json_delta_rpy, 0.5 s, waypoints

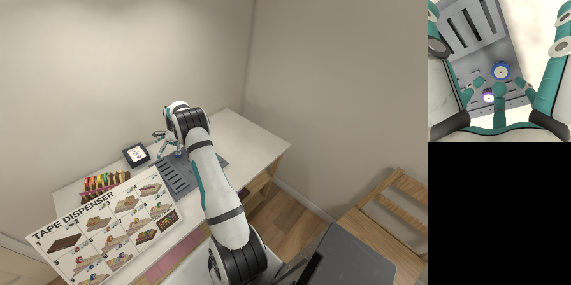R 716 -196 865, 3 8 -100, 21 -97 -8, 104, tips 0 -119 127, 112 -37 129, 24 33 146, 12 -17 93, -39 -13 147. Base. Camera 4 129 1599, 54 -50 -68, -67 -74 0

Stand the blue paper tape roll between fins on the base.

{"arm": {"position": {"x": -0.2, "y": -7.1, "z": -53.3}, "rotation": {"roll": -1.4, "pitch": 0.3, "yaw": 0.2}, "thumb": {"thumb_x": 0.0, "thumb_y": 0.8, "thumb_z": 0.3}, "index": {"index_x": -0.1, "index_y": 0.1, "index_z": -0.7}, "middle": {"middle_x": 0.6, "middle_y": -0.4, "middle_z": -0.2}, "ring": {"ring_x": 0.2, "ring_y": 0.2, "ring_z": 0.3}, "little": {"little_x": 0.5, "little_y": 0.7, "little_z": -0.1}}}
